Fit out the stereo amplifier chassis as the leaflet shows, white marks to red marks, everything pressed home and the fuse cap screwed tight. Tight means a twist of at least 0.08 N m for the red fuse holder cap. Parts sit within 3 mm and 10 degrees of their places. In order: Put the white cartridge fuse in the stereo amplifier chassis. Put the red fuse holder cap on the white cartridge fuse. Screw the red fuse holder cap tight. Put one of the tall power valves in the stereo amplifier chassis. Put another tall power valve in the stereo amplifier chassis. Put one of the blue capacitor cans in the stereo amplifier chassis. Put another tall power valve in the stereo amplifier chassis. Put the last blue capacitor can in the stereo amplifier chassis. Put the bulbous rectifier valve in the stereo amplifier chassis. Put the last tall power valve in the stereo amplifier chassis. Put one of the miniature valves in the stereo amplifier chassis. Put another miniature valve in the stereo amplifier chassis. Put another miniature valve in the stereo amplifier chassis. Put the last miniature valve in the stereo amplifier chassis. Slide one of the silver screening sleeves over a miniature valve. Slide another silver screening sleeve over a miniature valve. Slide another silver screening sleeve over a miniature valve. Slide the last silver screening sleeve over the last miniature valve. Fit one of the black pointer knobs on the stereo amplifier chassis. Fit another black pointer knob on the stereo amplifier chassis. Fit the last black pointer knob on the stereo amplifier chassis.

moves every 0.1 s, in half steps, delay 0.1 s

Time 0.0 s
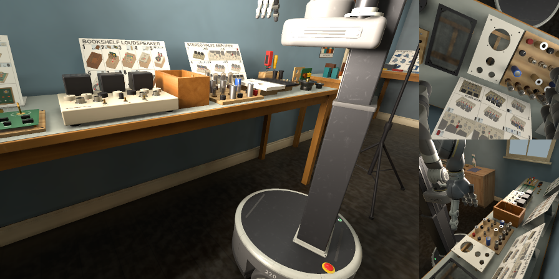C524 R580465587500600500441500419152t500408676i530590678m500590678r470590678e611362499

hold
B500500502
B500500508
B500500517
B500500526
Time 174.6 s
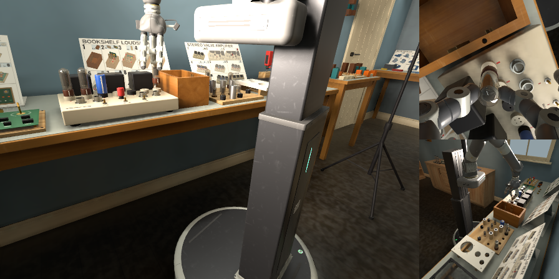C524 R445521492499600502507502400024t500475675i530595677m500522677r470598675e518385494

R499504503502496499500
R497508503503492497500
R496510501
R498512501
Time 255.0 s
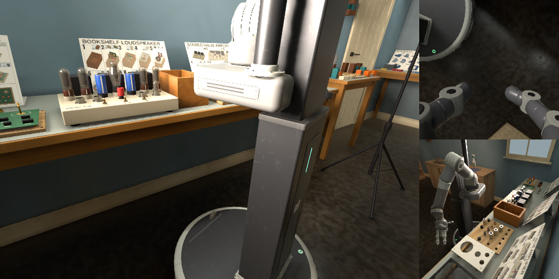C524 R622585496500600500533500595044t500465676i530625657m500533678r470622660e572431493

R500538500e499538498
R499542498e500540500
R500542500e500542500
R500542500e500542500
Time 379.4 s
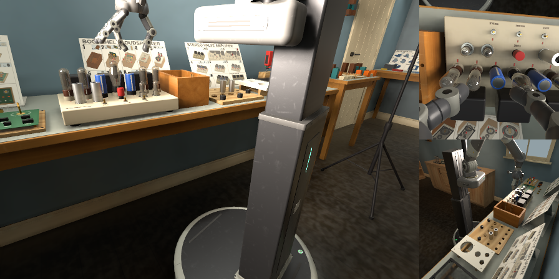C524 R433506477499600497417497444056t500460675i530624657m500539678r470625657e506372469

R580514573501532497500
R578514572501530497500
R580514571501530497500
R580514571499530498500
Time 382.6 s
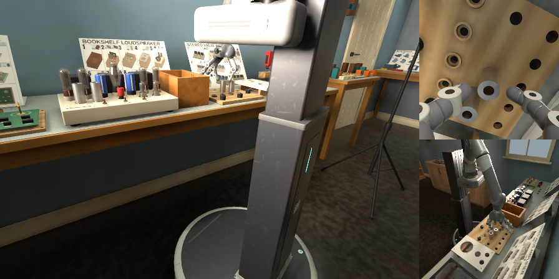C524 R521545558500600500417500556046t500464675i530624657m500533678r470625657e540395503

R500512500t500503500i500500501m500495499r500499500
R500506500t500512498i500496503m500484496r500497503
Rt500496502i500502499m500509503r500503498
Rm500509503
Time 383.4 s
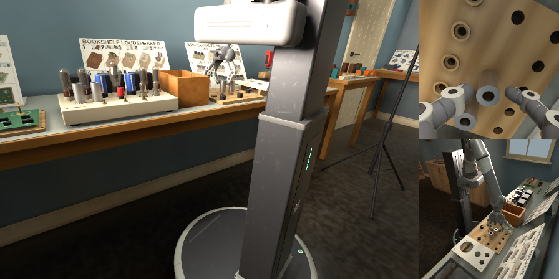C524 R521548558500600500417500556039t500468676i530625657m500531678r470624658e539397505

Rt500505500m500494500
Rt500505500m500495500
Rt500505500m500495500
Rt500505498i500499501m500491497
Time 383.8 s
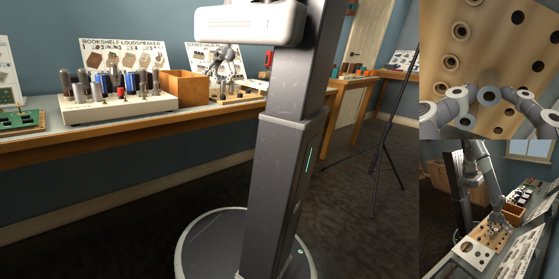C524 R521548558500600500417500556029t500473676i530625657m500525679r470624658e539397505

Rt500517493i500494505m500472488r500497502
Rt500528487i500493506m500457477r500493506
Rt500531485i500493506m500453473r500491508
Rt500531486i500492506r500492506
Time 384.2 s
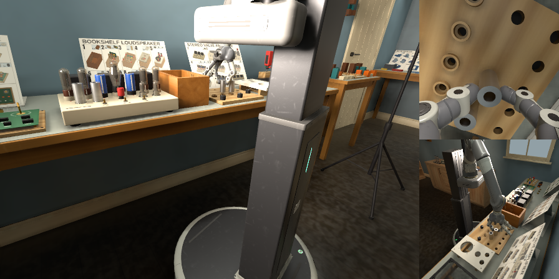C524 R521548558500600500417500556025t500475675i530620661m500523678r470617663e539397505

Ri500492506r500494505
Ri500492506r500494504
Ri500492505r500495503
Ri500492505r500497502
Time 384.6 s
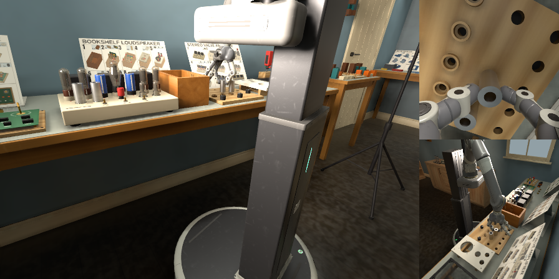C524 R521548558500600500417500556024t500476675i530611668m500523678r470609670e539397505

Ri500493504
Ri500493504
R500496500
R500490500i500495503
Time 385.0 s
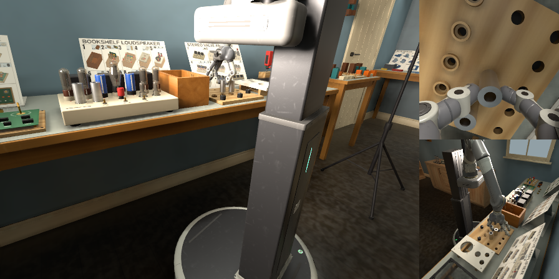C524 R521548558500600500417500556024t500476675i530602673m500523678r470605672e539397505

R499472498
R499452498
R500426500
R500408500e514450453
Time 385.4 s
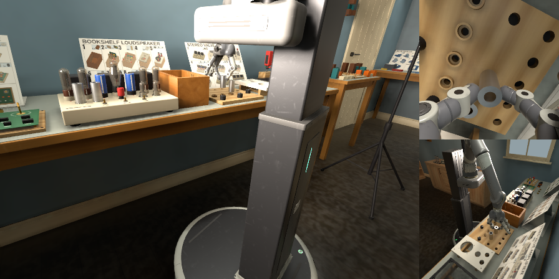C524 R520540558500600500417500556024t500476675i530599675m500523678r470606672e540393502

R500398500
R499396498
R490400489498494501500
R479412473498484501500
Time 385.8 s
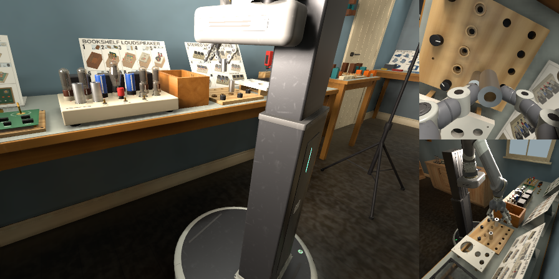C524 R520517558500600501417500556024t500476675i530599675m500523678r470606672e542382490

R460444448497472499500
R445476425497460499500
R437494415500454500500
R436498413500454500500
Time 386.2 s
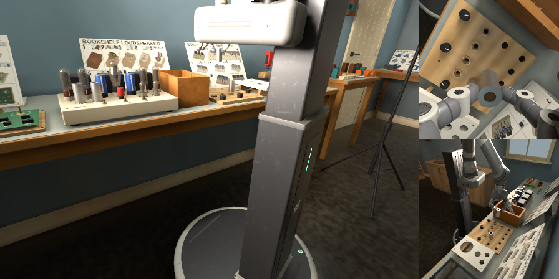C524 R511507545500600500406500534024t500476675i530599675m500523678r470606672e539373478

R436500413498454501500
R437500415498454501500
R437500415498454501500
R437500415498454501500
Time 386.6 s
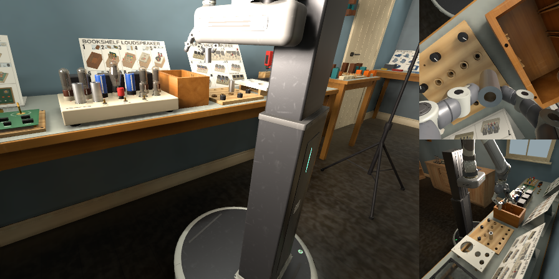C524 R497507526500600501400500499024t500476675i530599675m500523678r470606672e535367469

R439500415498456501500e487488473
R437500415498456501500e488490475
R437500415498454501500
R437500415498454501500
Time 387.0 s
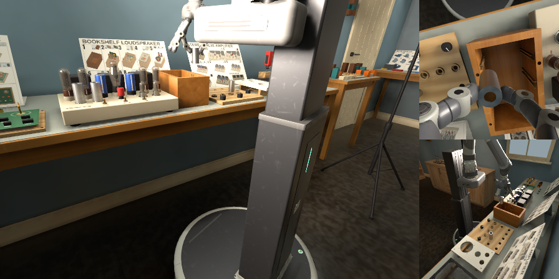C524 R483507507500600500407500464024t500476675i530599675m500523678r470606672e531364462

R437500415498454501500
R438500417498454501500
R437500415498456501500
R435500416499456503500
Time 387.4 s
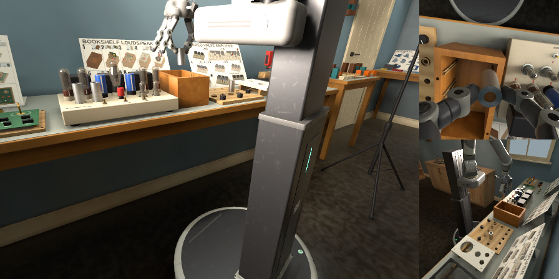C524 R470507488501600500425501434024t500476675i530599675m500523678r470606672e526363457

R431500423499458503500
R422500435498464501500
R409500453498476501500
R402504470500486500500
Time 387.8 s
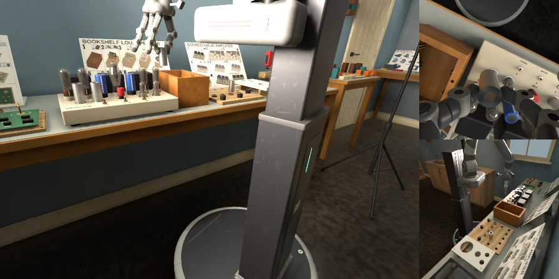C524 R454507472501600500447500415024t500476675i530599675m500523678r470606672e520364458

R411526484
R427548494
R460556498499500503500
R487552500e468530531
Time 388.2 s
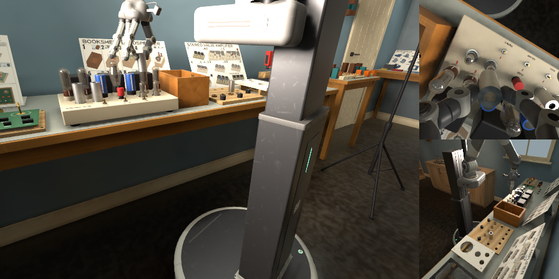C524 R436514468501600500451501413024t500476675i530599675m500523678r470606672e505372469

R501530502
R503508501
hold
hold
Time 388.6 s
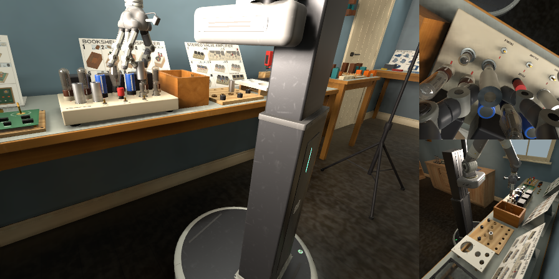C524 R435520468500600500451500413024t500476675i530599675m500523678r470606672e500376473

R503504501497500503500
R503512503495500504500
R503528503495500504500
R503542501
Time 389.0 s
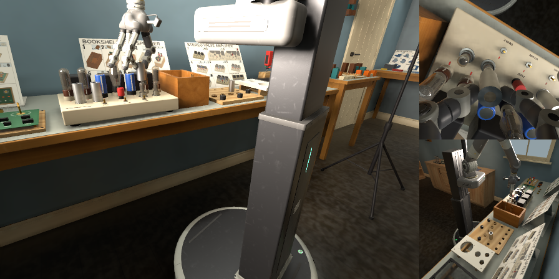C524 R436522469498600497451497413024t500476675i530599675m500523678r470606672e501377475

R500546500
R499544498
R500532500
R500518500
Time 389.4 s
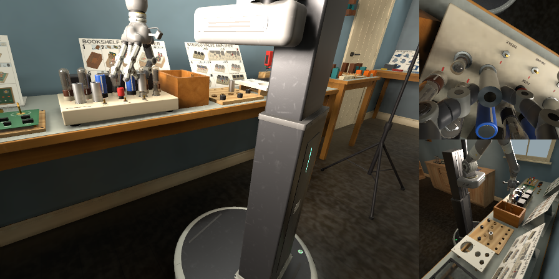C524 R436532468498600496451496413024t500476675i530599675m500523678r470606672e495382478

R500510500
R502508499
hold
hold
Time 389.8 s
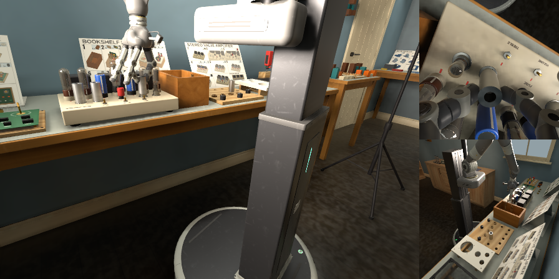C524 R436534468498600497451496413024t500476675i530599675m500523678r470606672e493383479

hold
hold
hold
R498508501
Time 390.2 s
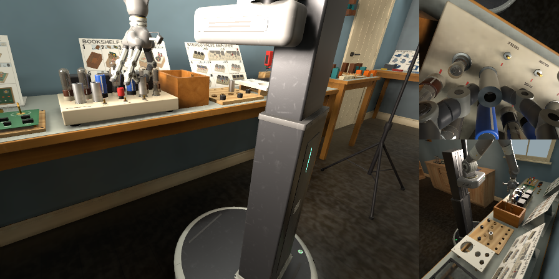C524 R436534468498600497451496413024t500476675i530599675m500523678r470606672e493384479

R500514500
R500516500
R500516500
R500516500
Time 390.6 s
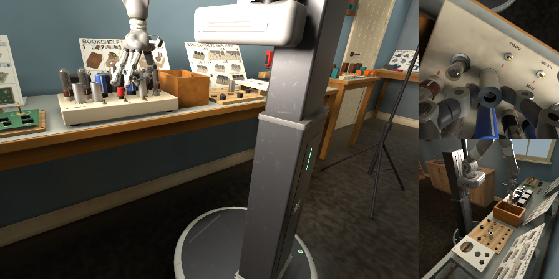C524 R436536469498600497451496413024t500476675i530599675m500523677r470606672e492385480

R500522500
hold
hold
R500504500
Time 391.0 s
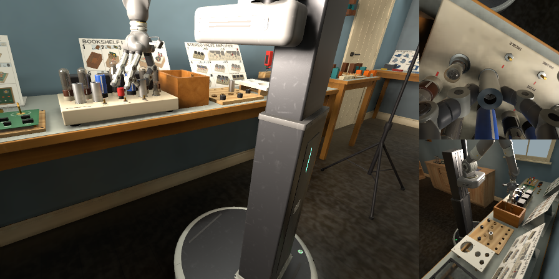C524 R436538469498600497451496413024t500476675i530599675m500523677r470606672e490386480

R500496500
R500492500
R501490502
hold
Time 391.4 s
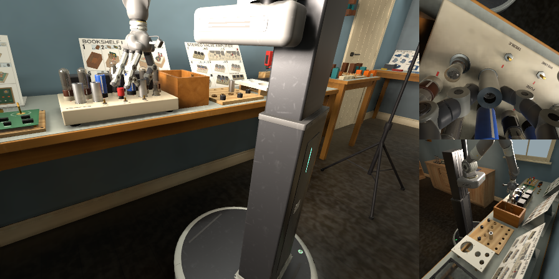C524 R436537468498600496451496413024t500475675i530599675m500523677r470606672e491385480

hold
Rt500516494m500475490r500501499
R500496500t500500499m500499500r500501500
Rt500498500m500501500
Rt500497500m500502500r500502499
R501496502t500497500m500503500
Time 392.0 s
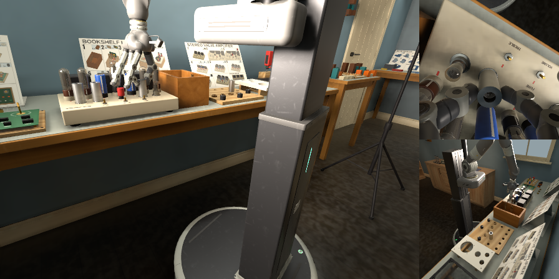C524 R436537469498600497451496413029t500473675i530599675m500525678r470605672e491385480

R500492500t500492500i500507496m500507500r500506496
R500470500t500487500i500514491m500514499r500511492
R502446499i500515490m500511500r500509493
R502418499i500515490r500509493
